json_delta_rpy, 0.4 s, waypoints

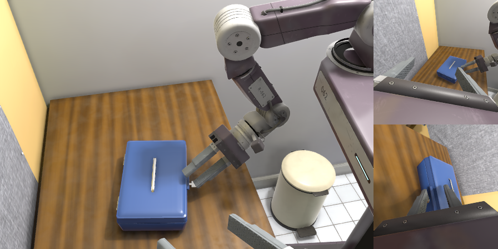R 439 -89 78, 79 38 -48, 53 -2 85, 44. L 449 233 370, 55 -77 -34, -83 -45 -33, 110. Camera 482 470 818, -3 -71 -70, -100 5 0

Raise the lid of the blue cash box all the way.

{"right": {"position": {"x": 13.8, "y": 7.3, "z": -6.9}, "rotation": {"roll": -0.1, "pitch": 0.1, "yaw": 0.0}}, "left": {"position": {"x": 0.3, "y": 0.2, "z": -0.2}, "rotation": {"roll": 0.0, "pitch": -0.1, "yaw": 0.0}}}
